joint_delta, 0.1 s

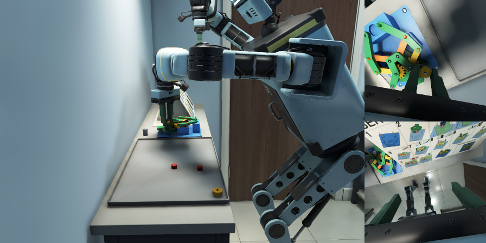R joints 158 40 -88 107 -53 105 -107, 398 -170 1145, 0 0 -100, 0 -100 0, 110. L joints 127 25 -97 93 95 -85 -152, 530 94 887, 0 0 -100, 64 77 0, 24. Torso joints 357. Base. Camera 406 1185 1181, 6 -96 -27, -100 -5 -3

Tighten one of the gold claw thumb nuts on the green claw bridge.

R501500500500500500500500 L504501497501504501667510 B500500500
